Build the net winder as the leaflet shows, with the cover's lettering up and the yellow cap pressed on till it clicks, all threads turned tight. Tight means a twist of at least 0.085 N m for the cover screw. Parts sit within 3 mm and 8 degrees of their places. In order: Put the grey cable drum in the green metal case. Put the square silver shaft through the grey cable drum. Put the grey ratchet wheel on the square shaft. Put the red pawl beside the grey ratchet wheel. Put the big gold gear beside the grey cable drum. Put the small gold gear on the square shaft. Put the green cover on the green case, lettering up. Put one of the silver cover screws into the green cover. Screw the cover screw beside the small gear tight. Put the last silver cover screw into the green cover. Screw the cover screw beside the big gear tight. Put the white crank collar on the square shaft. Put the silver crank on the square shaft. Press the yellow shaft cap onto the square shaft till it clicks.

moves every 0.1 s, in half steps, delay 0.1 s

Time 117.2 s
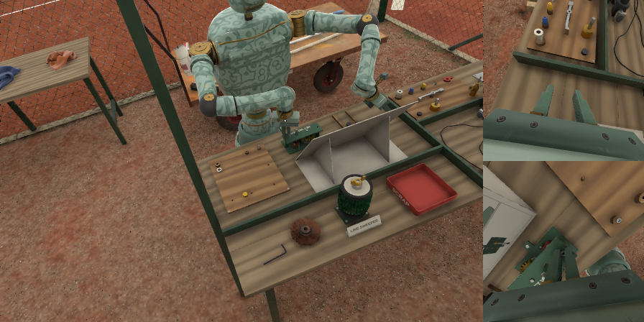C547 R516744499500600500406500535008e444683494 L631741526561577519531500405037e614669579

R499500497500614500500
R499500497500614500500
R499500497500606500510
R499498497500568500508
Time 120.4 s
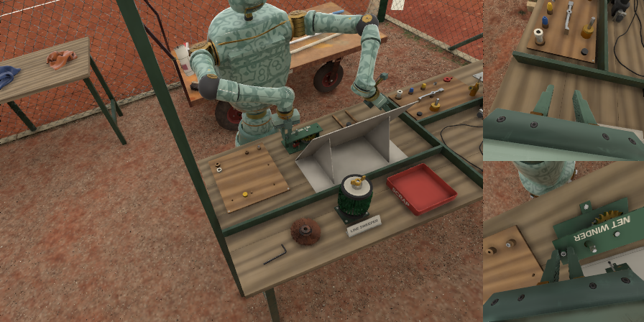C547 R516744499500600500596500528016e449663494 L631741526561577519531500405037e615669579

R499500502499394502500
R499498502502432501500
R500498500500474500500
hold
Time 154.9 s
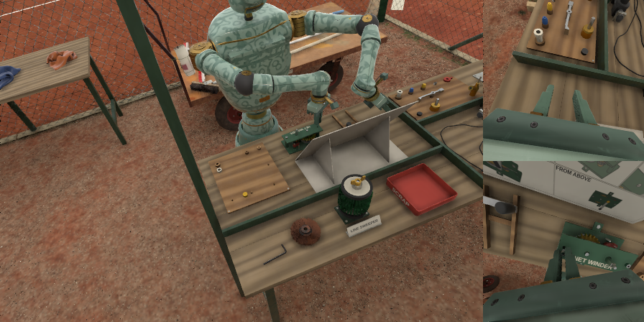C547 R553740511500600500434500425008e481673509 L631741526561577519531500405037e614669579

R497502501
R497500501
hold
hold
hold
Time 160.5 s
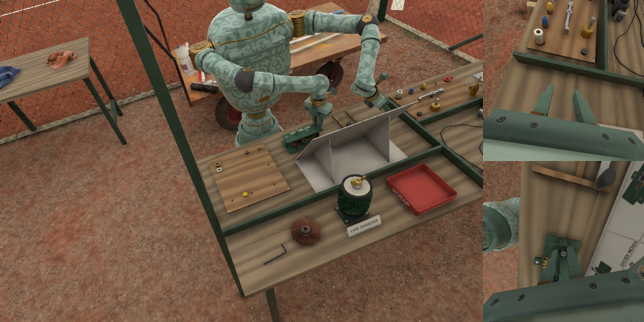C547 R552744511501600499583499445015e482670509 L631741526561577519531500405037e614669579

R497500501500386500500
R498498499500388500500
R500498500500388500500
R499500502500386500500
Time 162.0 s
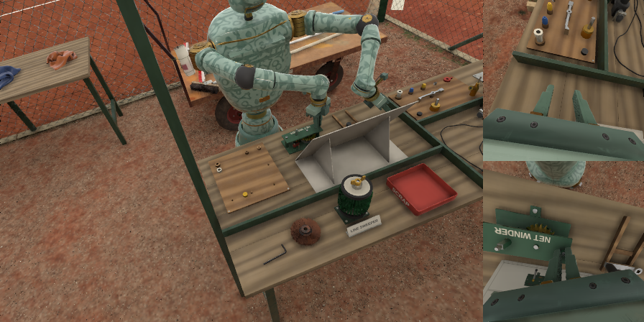C547 R552744511501600500573500569008e483667510 L631741526561577519531500405037e614669579

R499498502502592501500
R499498502502612501500
R499498502502612501500
R499498502501612498500
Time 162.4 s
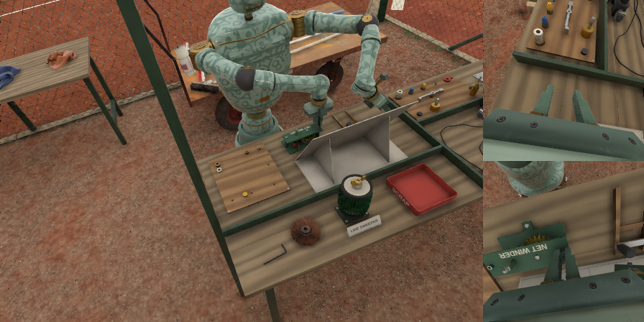C547 R552744511500600500597500522008e483669510 L631741526561577519531500405037e614669579

R499498502501612498500
R499498502501612498500
R499498502502614501500
R499498502502614501500
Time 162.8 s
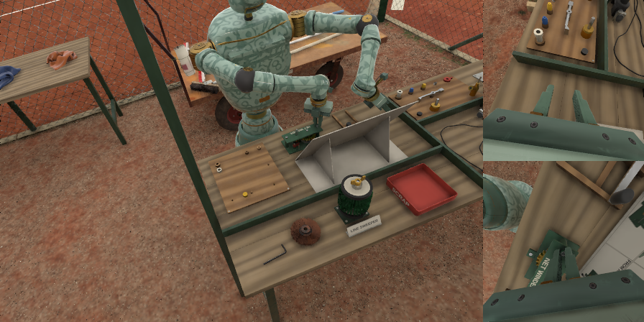C547 R552744511501600499576499435008e482671509 L631741526561577519531500405037e614669579

R500498500500612500500
R500498500501612498500
R500498500501612498500
R500498500500612500500e494516498
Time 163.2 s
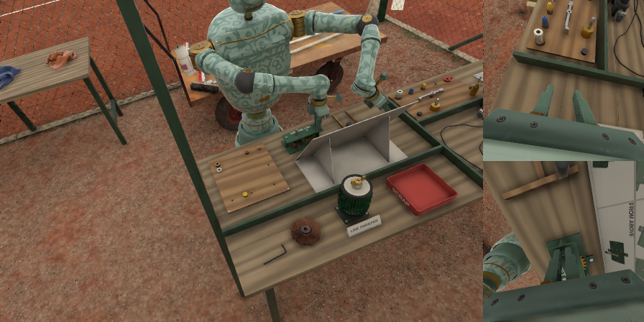C547 R552744511501600500504500400008e481672509 L631741526561577519531500405037e614669579

R500498500500614500500
R500498500500614500500
R500498500500612500500
R500498500500612500500
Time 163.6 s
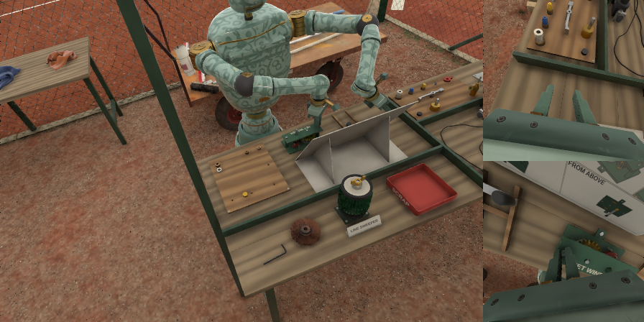C547 R552744511500600500429500430008e481676509 L631741526561577519531500405037e614669579

R500498500501612498500
R500498500501612498500
R500498500500612500500
R500498500502614501500
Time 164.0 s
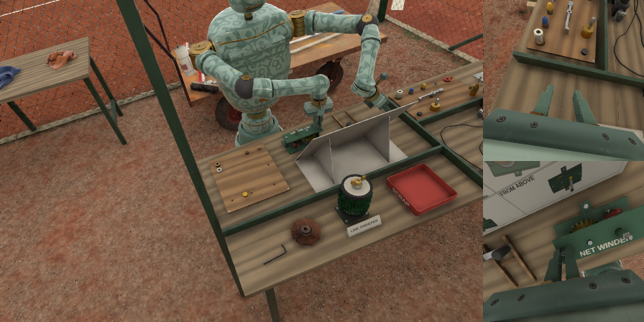C547 R552744511501600499400501504008e481678508 L631741526561577519531500405037e614669579

R500498500503614499500
R498498499501612498500e496524498
R498498499500612500500
R498498499502612501500
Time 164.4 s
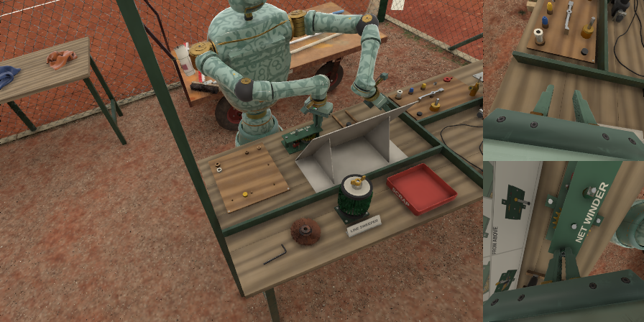C547 R552744511501600500428501569008e480681508 L631741526561577519531500405037e614669579

R500498500502606501510
R500498500500568500508
hold
hold
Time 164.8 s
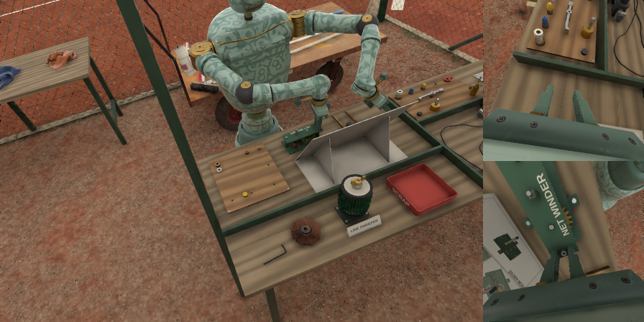C547 R552744511500600500491500600016e480685509 L631741526561577519531500405037e614669579

R497500501500492500500
R497500501500454500500
R500500500500410500500
R500498500498390499500
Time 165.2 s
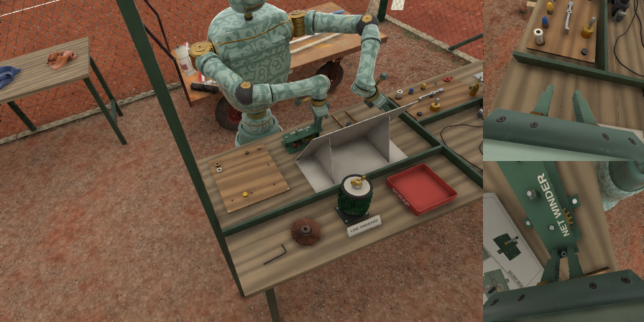C547 R552744511500600500478500598016e480684509 L631741526561577519531500405037e614669579

R499498502498386499500
R499500502498386499500
R499498502500386500500
R499498502499386502500
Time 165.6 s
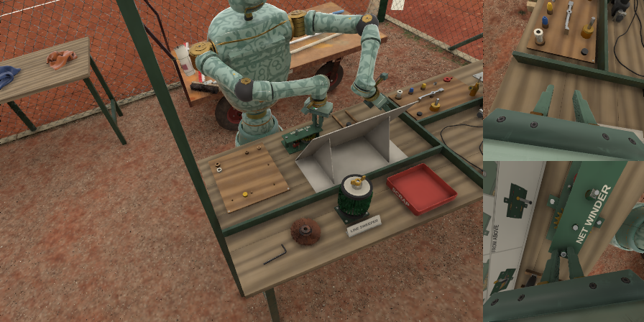C547 R552744511501600499414501550016e480680508 L631741526561577519531500405037e614669579

R500498500498386499500
R500500500498388499500
R497498501500388500500
R499498502500386500500
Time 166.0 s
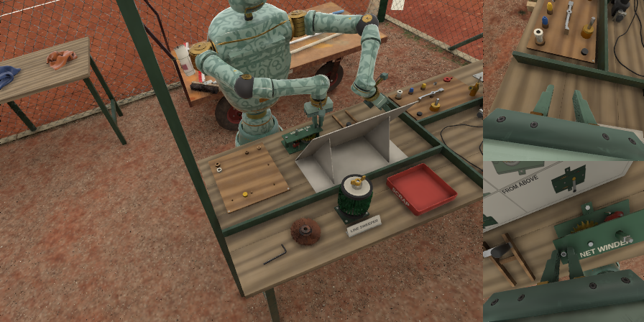C547 R552744511501600499405500470016e481676508 L631741526561577519531500405037e614669579

R499498502498386499500
R500500500498386499500e502494501
R499500502498386499500
R499500502500386500500
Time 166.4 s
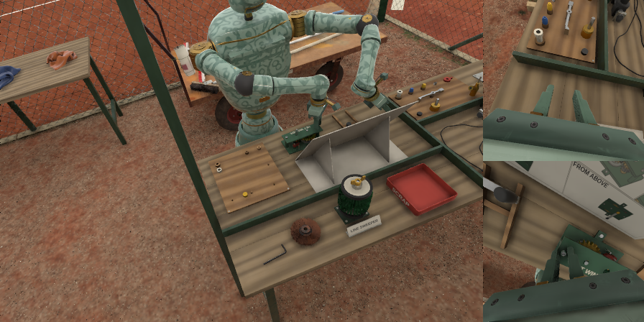C547 R552744511501600500468500405016e481673508 L631741526561577519531500405037e614669579

R499498502499386502500
R500498500498386499500
R500498500498386499500
R498498499500388500500
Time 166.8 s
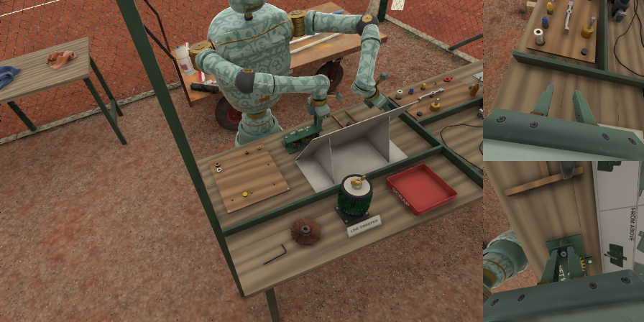C547 R552744511501600500549499413016e482671509 L631741526561577519531500405037e614669579

R499498502500388500500
R499500502500386500500
R499500502497386501500
R500498500498386499500
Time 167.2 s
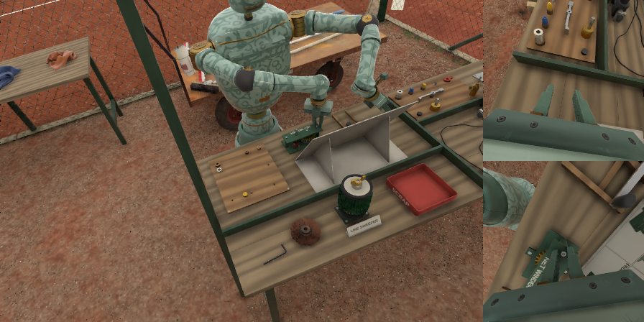C547 R552744511501600500598499478016e482669510 L631741526561577519531500405037e614669579

R500498500500386500500
R498500499500386500500
R499500502500394500500
R499498502498432499500
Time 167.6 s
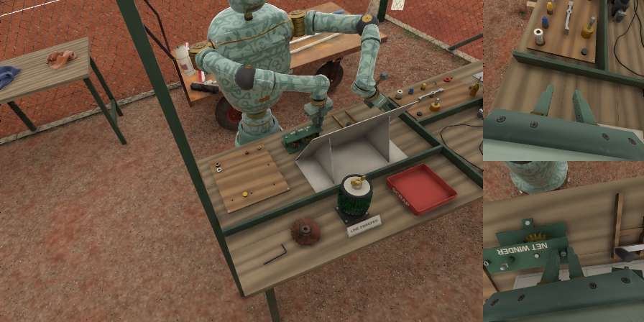C547 R552744511501600500582499557016e483667510 L631741526561577519531500405037e614669579

hold
hold
R500500500499500502484
hold
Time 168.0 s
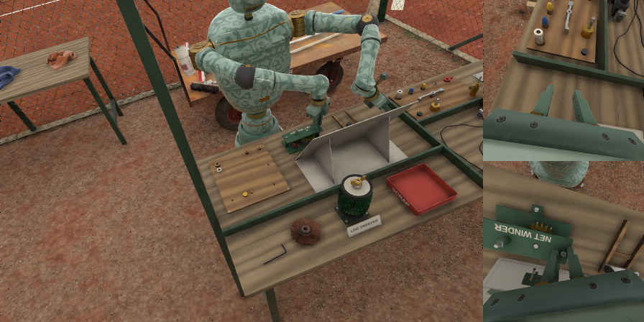C547 R552744511501600500569500572016e483667510 L631741526561577519531500405037e614669579

hold
hold
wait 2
R499498502500548500500
R499498502501594498500e496514494
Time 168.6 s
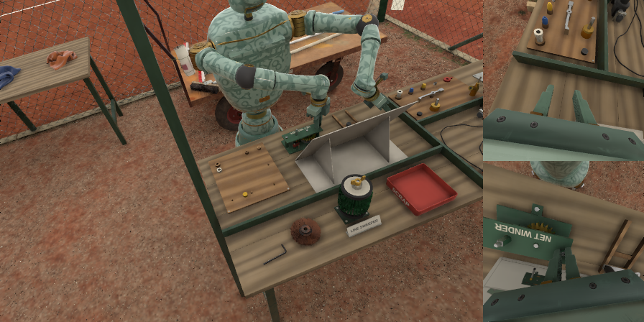C547 R552744511500600499571500570008e483667510 L631741526561577519531500405037e614669579

R499498502503612499500
R499498502503612499500
R499498502501614498500
R499498502500614500500
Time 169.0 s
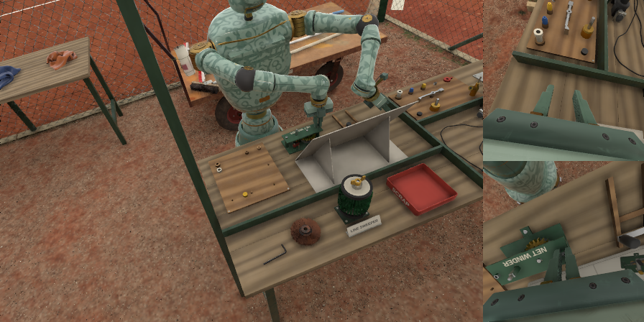C547 R552744511500600500600500496008e482670509 L631741526561577519531500405037e614669579

R499498502503614499500
R499498502501614498500
R499498502500614500500
R499498502502614501500
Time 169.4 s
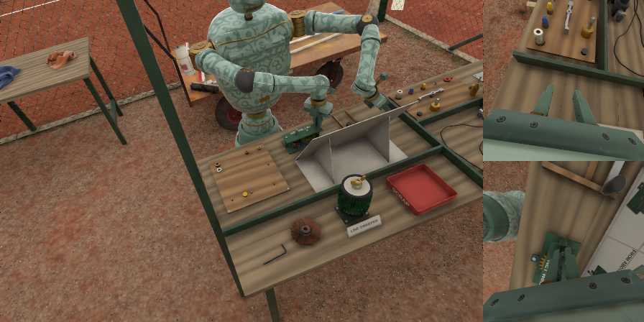C547 R552744511501600500572499430008e482671509 L631741526561577519531500405037e614669579

R500498500501612498500
R500498500501614498500
R500498500500614500500
R500498500500614500500
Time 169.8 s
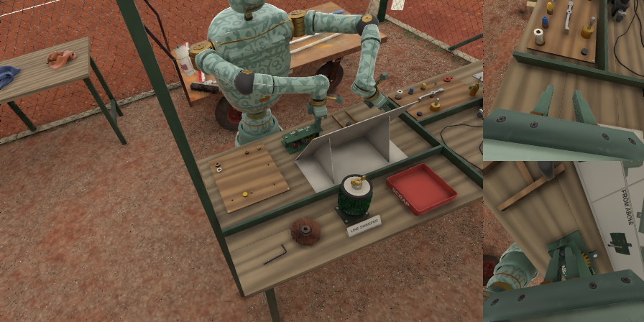C547 R552744511501600500496500400008e481672509 L631741526561577519531500405037e614669579

R500498500500614500500
R500498500501614498500e497518497
R500498500501614498500
R501498498500614500500
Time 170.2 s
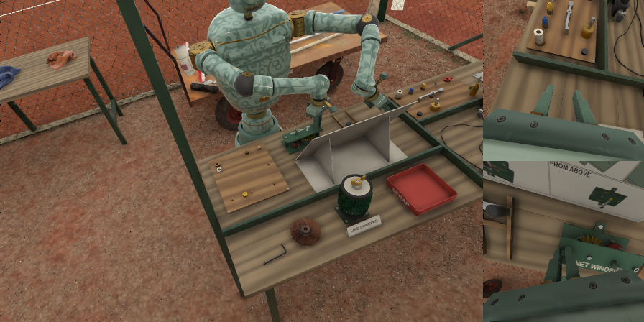C547 R552744511501600500417500444008e481676508 L631741526561577519531500405037e614669579

R501498498502614501500
R501498498500614500500
R501498498500614500500
R499498497501612498500
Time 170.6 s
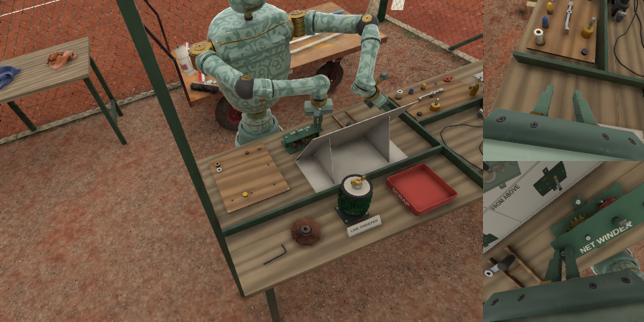C547 R552744511500600500403500524008e481679508 L631741526561577519531500405037e614669579

R499498497501612498500
R499498497500614500500
R498498499500616500500e501524503
R498498499500606500510
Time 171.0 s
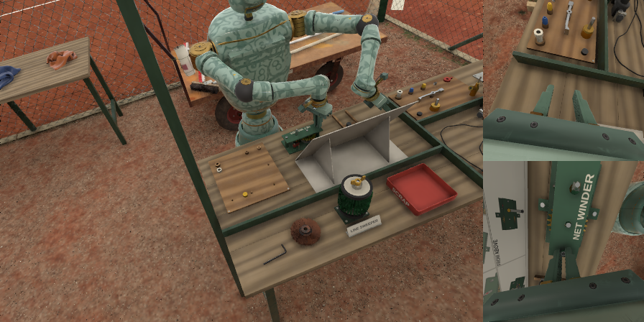C547 R552744511500600500452501588008e480683508 L631741526561577519531500405037e615669579

R498498499500568500507
hold
hold
R501500503502492501500
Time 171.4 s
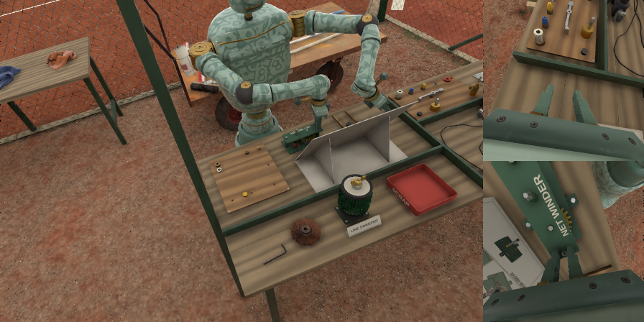C547 R552744511500600499491501600015e480685509 L631741526561577519531500405037e614669579

R499500502500454500500
R499498502500410500500
R498498499500390500500
R500498500498386499500
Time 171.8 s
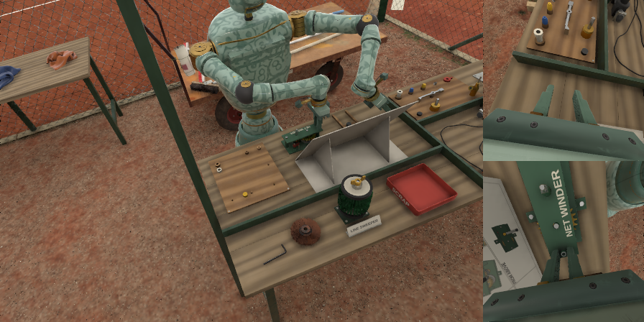C547 R552744511500600500459500591015e480683509 L631741526561577519531500405037e614669579

R500500500498386499500
R499500502500386500500
R499498502500386500500
R499498502498386499500
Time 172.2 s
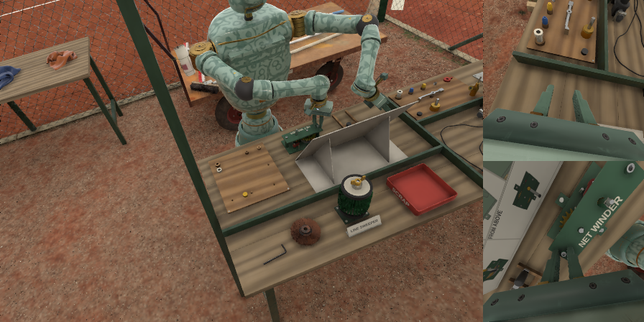C547 R552744511500600500402500521015e481678508 L631741526561577519531500405037e614669579

R499500502498388499500
R500498500500388500500
R500498500500386500500
R499498502498386499500
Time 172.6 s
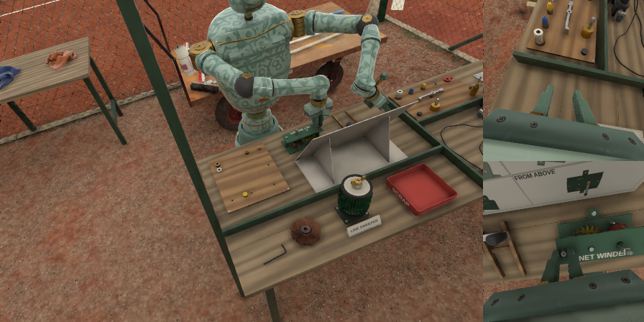C547 R552744511500600500418500442015e481675509 L631741526561577519531500405037e614669579

R499498502498386499500
R499500502498386499500
R499500502500386500500e502496501
R499500502499386502500
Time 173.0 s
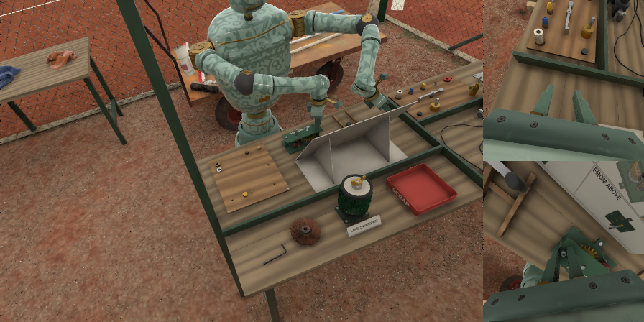C547 R552744511501600500489500401015e482672509 L631741526561577519531500405037e615669579

R500498500498386499500
R500498500498386499500
R498498499500388500500
R497498501500388500500
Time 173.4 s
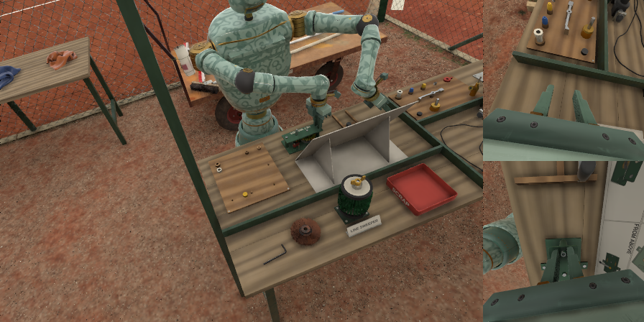C547 R552744511501600499558499419015e482671509 L631741526561577519531500405037e615669579

R498500499500386500500
R500500500498386499500
R499498502498386499500
R499498502497386501500
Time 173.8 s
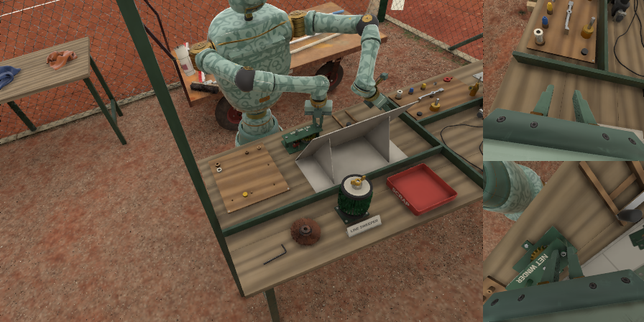C547 R552744511501600500600499498015e482668509 L631741526561577519531500405037e615669579

R499500502499386502500
R499500502500394500500
R500498500500432500500
hold
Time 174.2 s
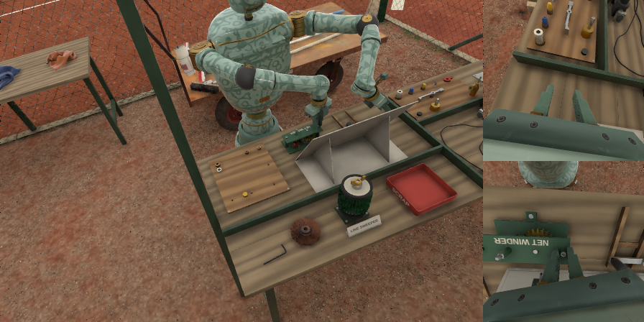C547 R552744511501600500577500564015e483667510 L631741526561577519531500405037e615669579

hold
R499500502500500500485
hold
hold
hold
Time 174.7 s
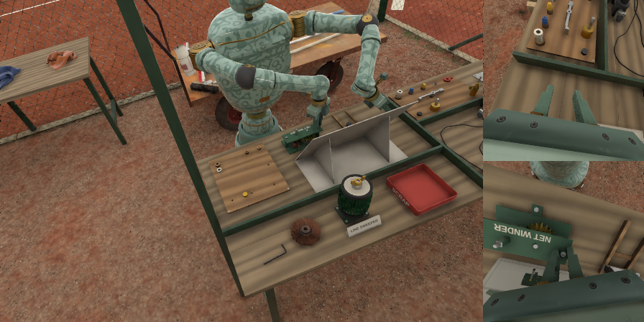C547 R552744511500600500569500573015e483667510 L631741526561577519531500405037e615669579

hold
hold
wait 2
R500498500500546500500
R500498500500594500500
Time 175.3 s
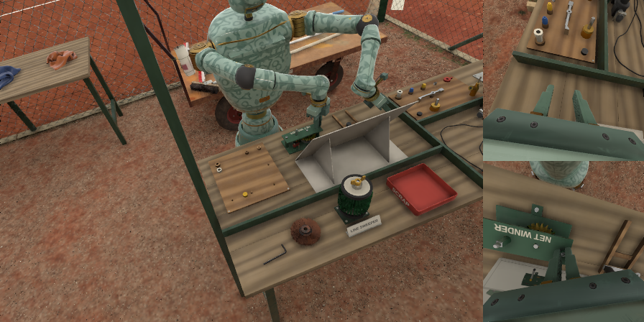C547 R552744511500600500571500570009e483667510 L631741526561577519531500405037e615669579

R500498500500612500500e497514497
R500498500500614500500
R500498500501614498500
R500498500501614498500
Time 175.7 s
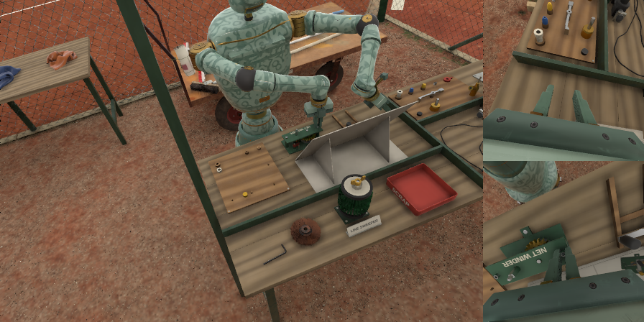C547 R552744511500600500600500507009e483669510 L631741526561577519531500405037e615669579

R500498500501614498500
R500498500500614500500
R500498500500614500500
R500498500501614498500
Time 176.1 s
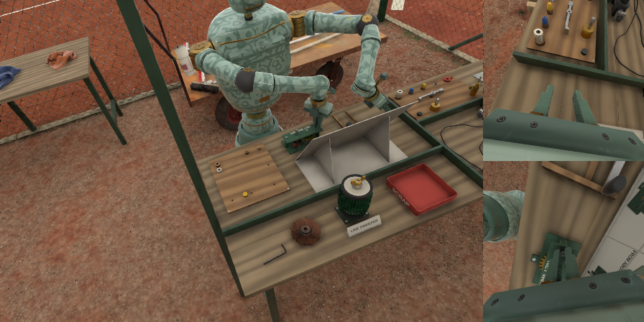C547 R552744511500600500564500423009e482671509 L631741526561577519531500405037e615669579

R500498500501614498500
R500498500500614500500
R500498500500614500500
R500498500500612500500
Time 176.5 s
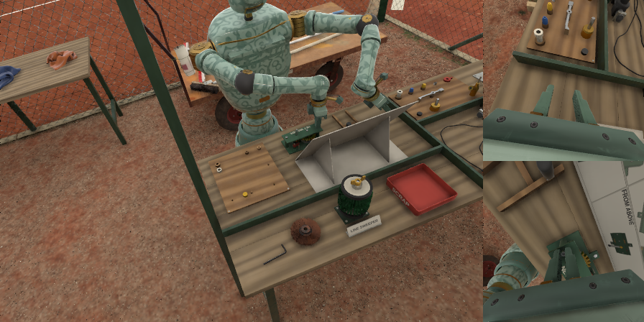C547 R552744511500600500486500401008e482673509 L631741526561577519531500405037e615669579

R500498500501612498500
R500498500501614498500
R500498500500614500500
R500498500502614501500e500520500
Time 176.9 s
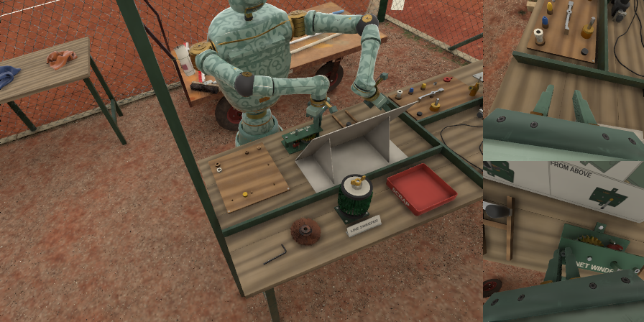C547 R552744511501600500424500435008e481675508 L631741526561577519531500405037e615669579

R500498500500614500500
R500498500501614498500
R500498500501614498500
R500498500500614500500
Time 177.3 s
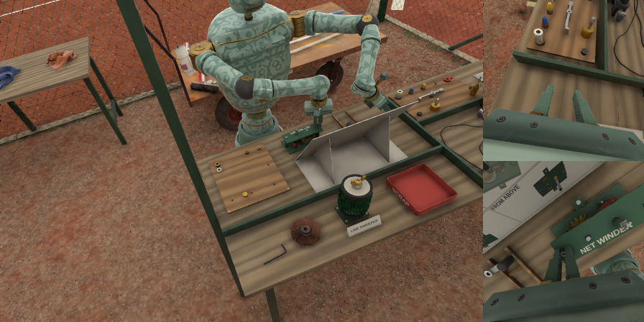C547 R552744511501600500403501524008e480679508 L631741526561577519531500405037e615669579

R500498500500614500500
R500498500501614498500
R500498500503614499500
R500498500503606499510
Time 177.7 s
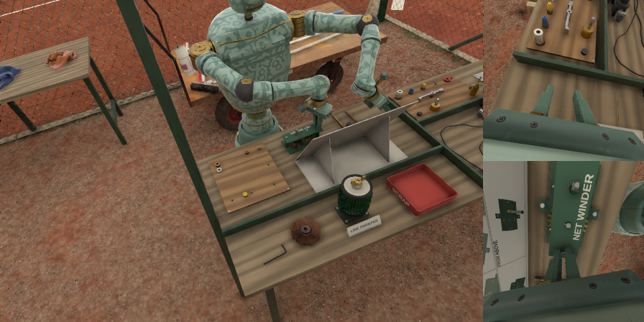C547 R552745511501600499453501588008e480683508 L631741526561577519531500405037e615669579

R500498500500566500507
R497500501500516500500
R499498502500458500500
R499498502500412500500
